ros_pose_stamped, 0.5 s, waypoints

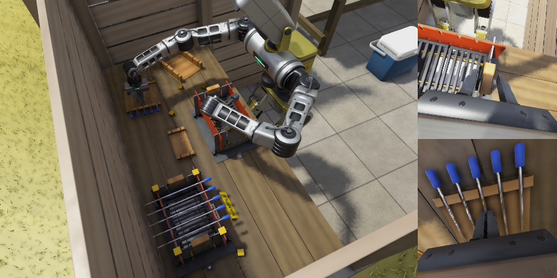R 612 -309 19, 0 0 -100, 99 -17 0, 4. L 316 164 166, -53 3 -85, 5 100 0, 42. Base. Camera 688 748 1096, -22 -51 -83, -90 44 -4
right_pose: {position: {x: 0.6119, y: -0.3094, z: 0.0188}, orientation: {x: -0.765, y: -0.644, z: 0.001, w: 0.001}}
right_gripper: {position: 0.0036}
left_pose: {position: {x: 0.3164, y: 0.1638, z: 0.1655}, orientation: {x: -0.026, y: -0.961, z: -0.007, w: 0.274}}
left_gripper: {position: 0.0418}
base: {forward: 0.0000, left: 0.0000, turn_left: 0.000}

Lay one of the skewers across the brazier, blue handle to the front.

right_pose: {position: {x: 0.6111, y: -0.3085, z: 0.0424}, orientation: {x: -0.763, y: -0.646, z: 0.001, w: 0.001}}
right_gripper: {position: 0.0000}
left_pose: {position: {x: 0.3177, y: 0.1674, z: 0.1859}, orientation: {x: -0.030, y: -0.962, z: -0.005, w: 0.271}}
left_gripper: {position: 0.0417}
